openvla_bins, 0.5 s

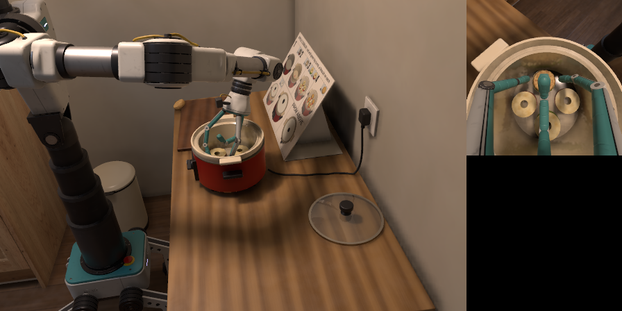R -30 11 1233, -25 94 25, -32 -32 89, 73, tips 0 -42 200, 36 21 200, 38 -22 122. Camera 807, -9 -81 -58

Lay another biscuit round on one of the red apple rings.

127 61 113 145 97 113 107 128 128 128 128 128 128 128 128 128
